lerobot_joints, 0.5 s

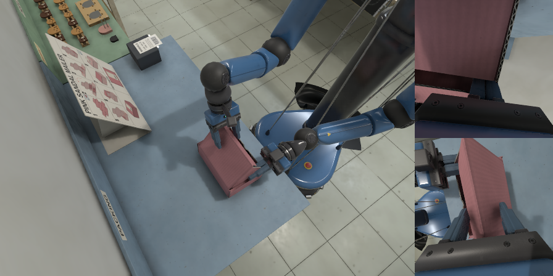R joints -11 33 86 25 -109 114, 605 -21 966, 5 41 -91, 100 -5 4, 61. L joints -19 -6 97 -67 -19 67, 599 106 909, 99 -3 -11, 3 100 1, 6. Torso joints 667. Base. Camera 821 230 1657, -21 -38 -90, -84 54 -3
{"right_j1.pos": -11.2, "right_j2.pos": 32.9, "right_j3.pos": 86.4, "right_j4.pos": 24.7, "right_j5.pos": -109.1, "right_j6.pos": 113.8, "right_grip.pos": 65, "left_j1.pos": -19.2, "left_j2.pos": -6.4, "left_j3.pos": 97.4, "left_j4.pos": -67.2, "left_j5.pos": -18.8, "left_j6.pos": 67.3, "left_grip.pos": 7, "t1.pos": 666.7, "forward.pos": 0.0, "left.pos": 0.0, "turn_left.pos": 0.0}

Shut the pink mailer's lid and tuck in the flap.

{"right_j1.pos": -11.4, "right_j2.pos": 33.1, "right_j3.pos": 86.1, "right_j4.pos": 24.7, "right_j5.pos": -109.7, "right_j6.pos": 113.5, "right_grip.pos": 65, "left_j1.pos": -19.1, "left_j2.pos": -6.6, "left_j3.pos": 97.7, "left_j4.pos": -67.7, "left_j5.pos": -18.7, "left_j6.pos": 68.8, "left_grip.pos": 0, "t1.pos": 666.7, "forward.pos": -0.1, "left.pos": -0.1, "turn_left.pos": 0.0}
